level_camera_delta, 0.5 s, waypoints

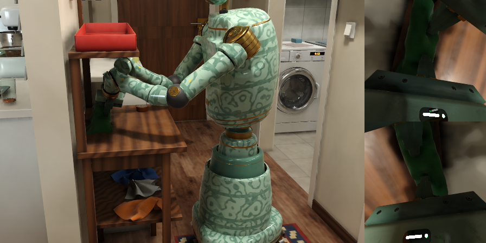R -346 482 1675, -43 90 -9, -88 -44 -16, 0. L -332 496 1604, -28 84 46, 95 19 23, 0. Base. Camera 1324, 0 31 95, 100 0 0

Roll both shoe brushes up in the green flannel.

R495500500500500500500 L501504500500500500500 B500500500
